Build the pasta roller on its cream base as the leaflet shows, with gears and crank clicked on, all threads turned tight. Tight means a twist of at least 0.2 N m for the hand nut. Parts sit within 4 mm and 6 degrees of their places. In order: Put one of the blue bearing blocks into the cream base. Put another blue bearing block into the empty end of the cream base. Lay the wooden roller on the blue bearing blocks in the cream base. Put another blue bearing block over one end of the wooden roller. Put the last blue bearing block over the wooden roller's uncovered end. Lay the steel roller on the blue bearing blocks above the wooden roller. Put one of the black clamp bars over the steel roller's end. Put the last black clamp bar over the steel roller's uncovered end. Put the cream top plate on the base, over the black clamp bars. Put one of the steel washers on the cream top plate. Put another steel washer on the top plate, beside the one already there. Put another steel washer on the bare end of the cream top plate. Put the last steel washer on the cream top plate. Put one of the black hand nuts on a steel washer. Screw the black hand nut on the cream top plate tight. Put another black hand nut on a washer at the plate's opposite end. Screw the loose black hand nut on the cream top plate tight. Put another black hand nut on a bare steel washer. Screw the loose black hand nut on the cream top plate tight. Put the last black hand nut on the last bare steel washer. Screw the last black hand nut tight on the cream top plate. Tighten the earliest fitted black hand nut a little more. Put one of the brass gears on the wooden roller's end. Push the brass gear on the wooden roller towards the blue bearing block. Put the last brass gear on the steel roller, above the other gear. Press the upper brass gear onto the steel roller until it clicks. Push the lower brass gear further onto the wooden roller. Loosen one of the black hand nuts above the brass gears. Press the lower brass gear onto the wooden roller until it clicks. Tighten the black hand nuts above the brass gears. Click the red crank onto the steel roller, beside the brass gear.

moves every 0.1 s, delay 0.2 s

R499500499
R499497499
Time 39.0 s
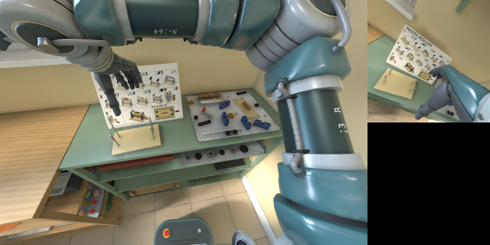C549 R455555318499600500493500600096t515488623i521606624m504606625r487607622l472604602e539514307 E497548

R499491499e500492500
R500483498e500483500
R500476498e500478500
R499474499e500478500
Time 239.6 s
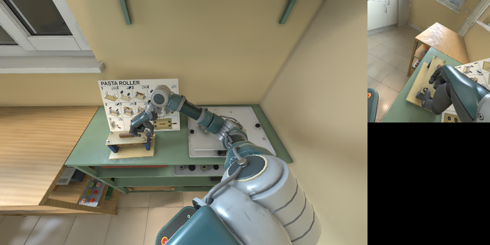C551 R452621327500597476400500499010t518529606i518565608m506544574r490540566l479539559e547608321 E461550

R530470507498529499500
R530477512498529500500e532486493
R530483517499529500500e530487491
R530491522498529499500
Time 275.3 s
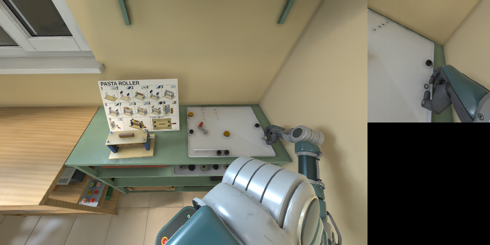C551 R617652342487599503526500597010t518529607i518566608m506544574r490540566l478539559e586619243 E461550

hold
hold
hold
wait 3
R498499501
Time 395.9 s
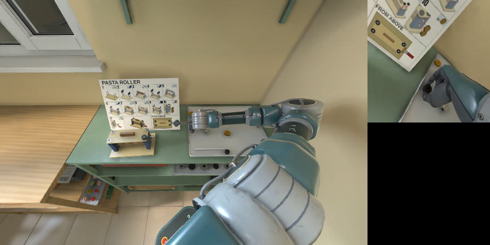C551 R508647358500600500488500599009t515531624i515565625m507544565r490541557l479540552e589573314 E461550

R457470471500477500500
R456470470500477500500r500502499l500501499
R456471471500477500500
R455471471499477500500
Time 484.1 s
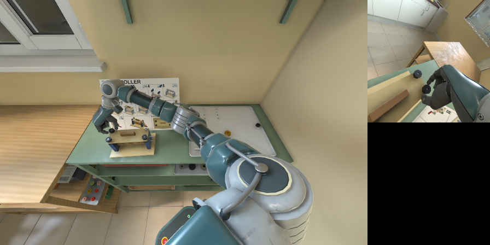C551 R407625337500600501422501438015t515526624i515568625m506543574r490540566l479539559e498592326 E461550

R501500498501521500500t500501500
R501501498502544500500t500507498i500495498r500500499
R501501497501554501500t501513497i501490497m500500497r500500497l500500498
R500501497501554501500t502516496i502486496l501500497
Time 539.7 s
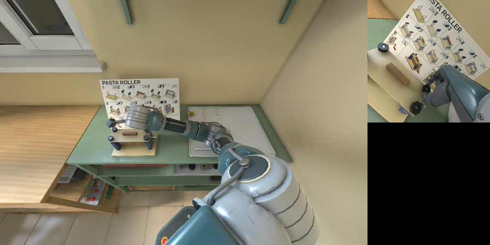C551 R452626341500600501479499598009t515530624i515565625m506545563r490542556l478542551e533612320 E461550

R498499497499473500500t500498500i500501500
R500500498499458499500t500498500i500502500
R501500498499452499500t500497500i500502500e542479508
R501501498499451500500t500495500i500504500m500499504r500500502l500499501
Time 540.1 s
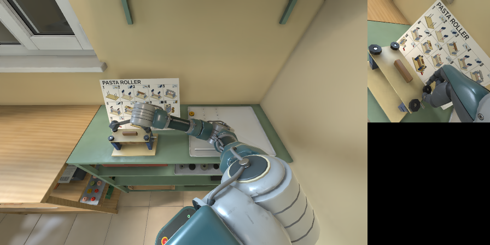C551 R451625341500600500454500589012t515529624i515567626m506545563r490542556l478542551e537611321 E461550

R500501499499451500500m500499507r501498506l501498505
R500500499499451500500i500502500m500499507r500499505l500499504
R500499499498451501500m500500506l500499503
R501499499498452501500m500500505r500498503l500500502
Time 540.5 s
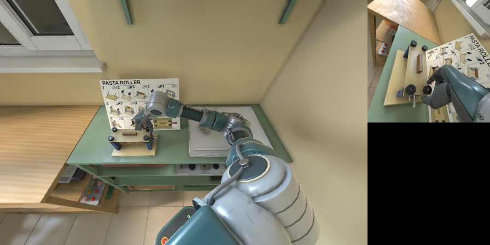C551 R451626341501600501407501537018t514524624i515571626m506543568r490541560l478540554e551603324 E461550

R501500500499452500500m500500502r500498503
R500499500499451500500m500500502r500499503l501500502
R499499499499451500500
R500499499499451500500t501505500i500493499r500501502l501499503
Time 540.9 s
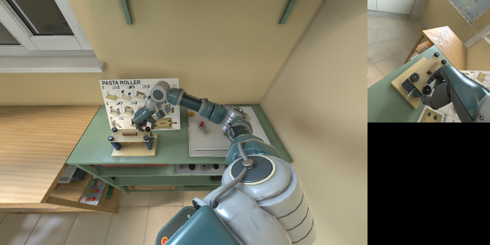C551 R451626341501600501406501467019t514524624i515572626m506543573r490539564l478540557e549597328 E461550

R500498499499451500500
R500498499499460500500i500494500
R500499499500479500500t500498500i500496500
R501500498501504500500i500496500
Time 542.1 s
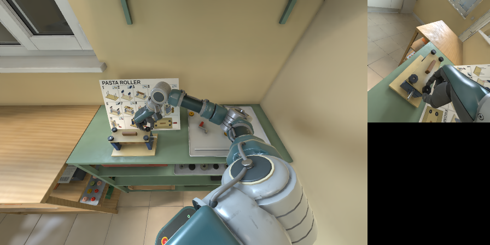C551 R451625341501600500400501497010t513528624i516563625m506544570r490540562l479539556e551598327 E461550

R499499498502556501500
R499499498501557501500i502486495m500500497r500501497l500501498e468519495
R499498498502557500500
R499498498502551500500t503508498i501491497r500500499
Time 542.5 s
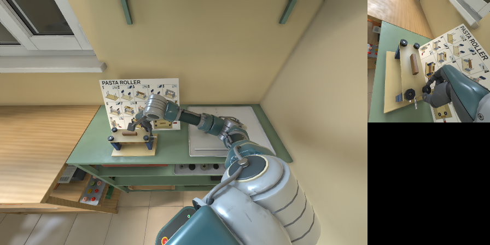C551 R451626341500600500429500570010t513529624i515564625m506544567r490540559l479539554e548606322 E461550

R499498497501530500500t500502500i500497500m500500501r500499501l500499501
R500498497501505500500t500499500i501500500m500500502
R501499498500480500500t499498500i501500500r500500501e521490505
R501500498500462499500t499497500i500500499
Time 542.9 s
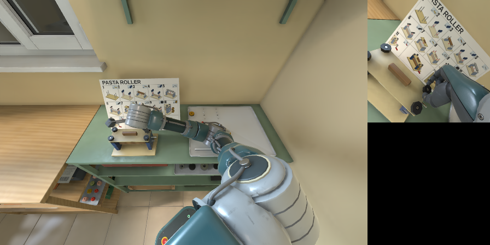C551 R452625341500600500477500597010t514529624i515566626m506544566r490540558l478540553e533612320 E461550

R501500498500455499500t500496500i500501500
R500500498499454500500t501495500i500504500m500500502r500500502l501500502
R499500498498454500500i500504500m500501503l501500503
R499500499499453500500t501506500i499499500m500500507r500500507l500500506
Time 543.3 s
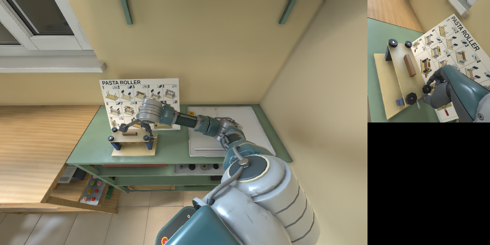C551 R451626341501600501431500572015t513526624i515568626m506544567r490540559l478539554e544607322 E461550

R500499499499453501500t501506500i500499500
R500499499499459501500t501506500l500500503
R500499499499476501500t500502500
R499499499500498501500t500504499i500494499r500501499l500500499
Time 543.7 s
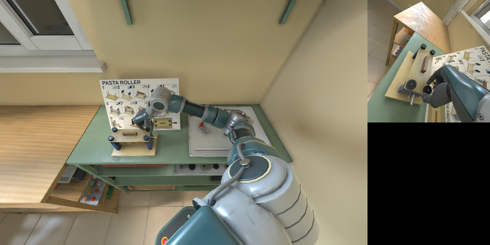C551 R451626341501600500401501513013t515528624i515569626m507543574r491540566l478539559e553600325 E461550

R500499499501522500500t500509498i501489498m500500497r500500498l500500498
R500500499501538500500t501514496i502485496r500500497l501500497
R499499499501545500500m500500497r500500497
R499499499501546501500m500500497r500500497l501501497
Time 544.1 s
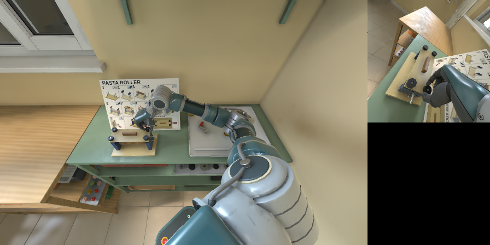C551 R451626341501600500402501521009t515530624i516565625m507544573r491540565l478539558e553599326 E461550

R499498499501546501500t503513496i501487496m500500497r500500497
R499498499501546500500m500500497r500500497l500500498
R499498499501547500500m500500497r499500497l500500498
R500497499502541500500t505513496m500500497l500500498
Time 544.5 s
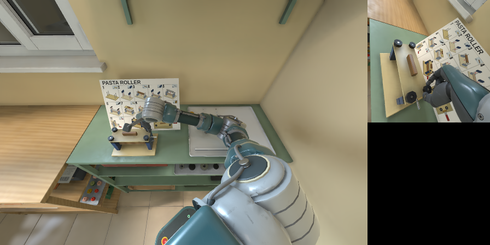C551 R451626341500600500437500577008t514531624i516564625m507544569r491540561l479540555e547605323 E461550

R501497498501523500500m500500497r500501497l500501498
R501497498501508499500
Rm500501498l500501498
Rt501512497m500501498r499501499
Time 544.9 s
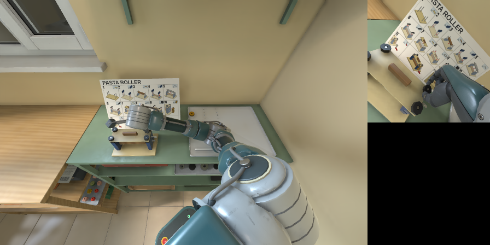C551 R452626341500600500479500598008t516531624i516565625m507544565r490540558l479540553e534611320 E461550

R500498498500499500500t500508498i501491498m500500499r500501500
Rt500502500i500498500m500499501r500500501l500500501
R499499498499493500500t500499500i500501500
R499500499499476500500t500498500r500499500
R500501499499459500500t500498500i500501500
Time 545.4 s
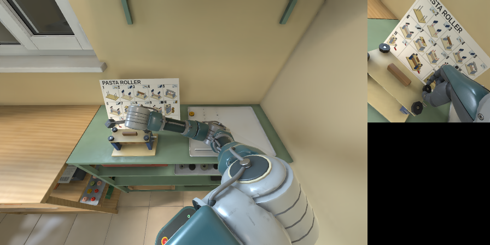C551 R452626341500600501479499598009t516531624i515567626m507544564r490541557l478541551e533611320 E461550

R501501498499452499500t500497500i500502500
R500500498499451500500t500496500i500503500
R499500498498450500500t500497500
R500500499498450500500t500497500m500500504r500500502l500500502
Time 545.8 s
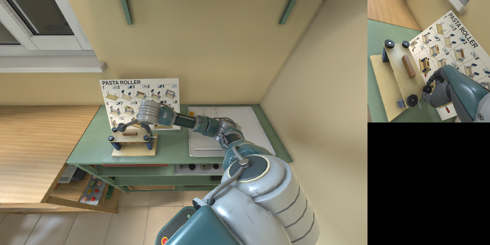C551 R451626341501600500435501576012t516529624i515568626m507544565r490540557l478541552e545607323 E461550

R500499500499451501500t500497500m500500506r500501505l500500503
R500499499499451502500t499497500m500500506r500500505l501498505
R500498499498451501500m500500505l500500503
R500498500498451501500m499500504r500500502l500500502
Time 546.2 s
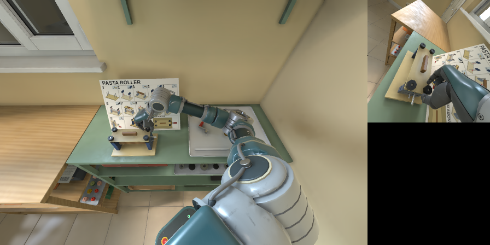C551 R451626341502600500401502514017t516525624i515570626m507543568r491541559l478541554e552599326 E461550

R500498500499451501500r500500502l500500502
R500499499500457501500
R500499498500475500500r499500502
R500499499r499500502
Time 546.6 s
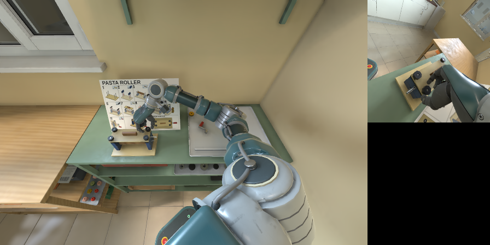C551 R451626341500600500416500445019t515523624i516570626m506543573r491541563l478540557e543596330 E461550

Rr500500502l500499501
R500499499500500500500
hold
Rl501500500
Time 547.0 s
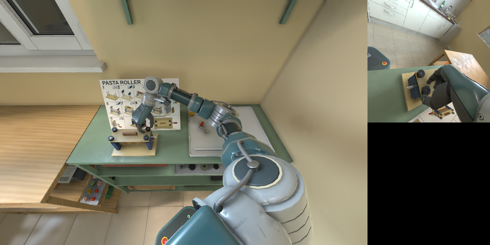C551 R451626341500600500431500428019t515523624i516570626m506543574r490540566l478539559e539595331 E461550

hold
hold
R502500499
R503501500501503500500
R502501500501515500500
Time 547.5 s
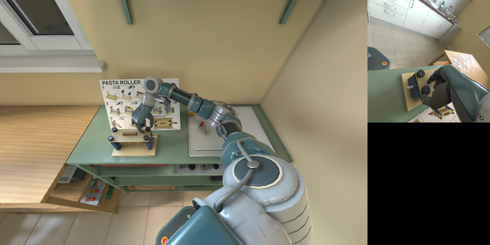C551 R451626341500600500431500428019t515523624i516570626m506543574r490540566l479539559e538595331 E461550

R501500498501527500500t500502500i500497500
R500499498501532500500t500504500i500495500
R499499498501530501500t500504500i500495500
R499500498500519501500t500504500i500494500
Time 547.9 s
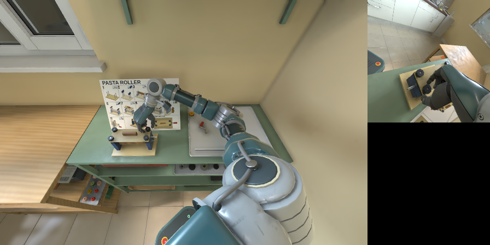C551 R452626341500600500417500444018t515523624i516570626m506543574r490540566l479539559e544596330 E461550

Rt499503500i499499499
Rt499503500i499500499
Rt500501500
Rt502515496i503482495m500500499r500500498l500500499
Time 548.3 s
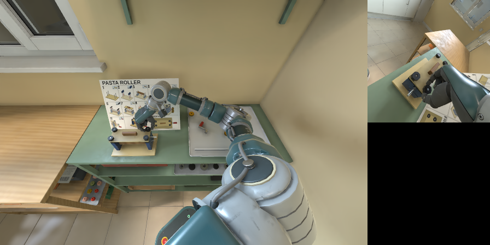C551 R452626341500600500405500470011t515528624i515566626m506543574r490540566l479539559e550597328 E461550

Rt503531487i506466486m500500497r500500497l500500497
Rt505542477i509456475
Rm500500497r500500497l501500497
R500499499500501500500m500500497r500500497
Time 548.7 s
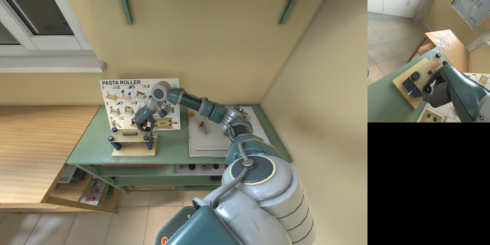C551 R452626341500600500405500470008t516530624i516564625m506543573r490540565l479539558e550597328 E461550

R500499498500507500500t505540478m500500497l501501498
R499499498501514500500m500500497r500500497l500500498
R499499498501518500500
R499499499501519500500t507540478m500500497r500500497l500500498
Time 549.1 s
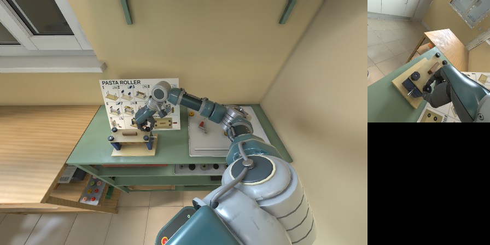C551 R452626341500600500403500474007t515532623i515564625m506544569r491540561l479539555e551597328 E461550

R500499499500519500500
R500499499500519500500t508540478m500500497r499501498l500501498
R500499499501518500500
R500499499501518499500
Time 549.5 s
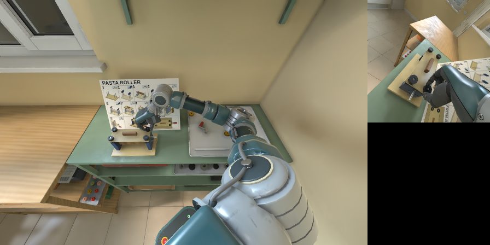C551 R452626341499600500400499501007t513532623i516564625m506544566r491540558l479540553e554597327 E461550

R500499499501519499500m500501499r500501499l500501499
R500499500501519500500
R500499499500519500500
R500499499500519500500t508540478r500501499l500501500
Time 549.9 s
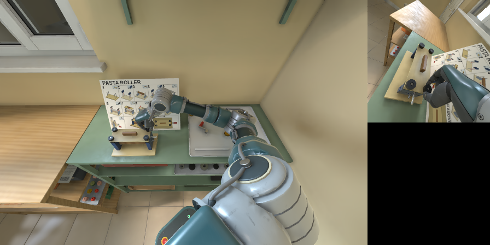C551 R452626341500600500404500528007t514532623i516564625m506544564r490541557l479541551e554598326 E461550

R500499500501518500500
R500498499501518499500
R500498499501519499500
R500498499500519500500
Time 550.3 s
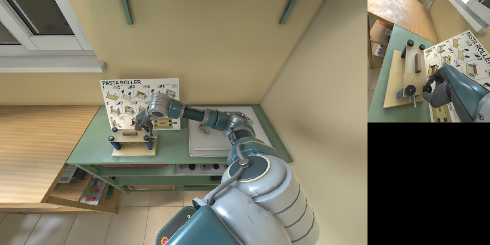C551 R452626341499600500415499553007t514532623i516564625m506545563r490542556l478542551e553601325 E461550

R501498499500519500500
R501498500501519500500
R501498500501519499500
R501498500501518499500
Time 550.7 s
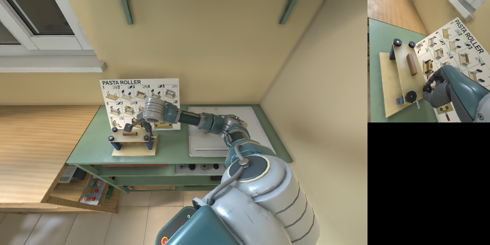C551 R452626341499600500433500574007t513532623i516564625m506545563r490542556l478542551e548605324 E461550

R501498500501518500500t511540478r500501500
R501497500501519500500
R501497500500519499500
R501497500500518499500
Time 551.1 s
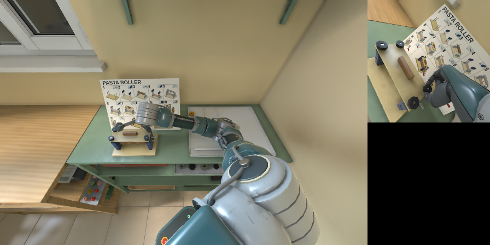C551 R452627341499600500455499589007t511532623i517564625m506545563r490543556l478542551e542608322 E461550

R502497500500512499500t513540478
R502497499
Rt515540478i508458476
hold
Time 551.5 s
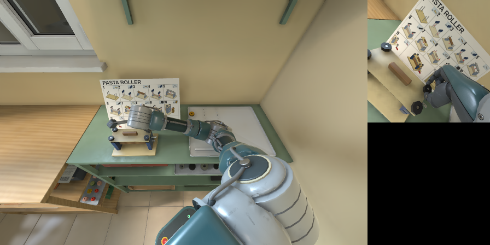C551 R452627341500600500477500597007t510532623i517563625m506545563r490543556l478542551e535611321 E461550

R500499498500500500500
hold
hold
hold
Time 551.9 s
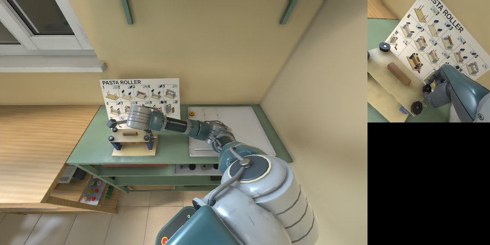C551 R452627341500600500478500598007t512532623i516563625m506545563r490543556l478542551e535611321 E461550

R500499499500500500500t514541477
hold
hold
hold
R500499499500500500500
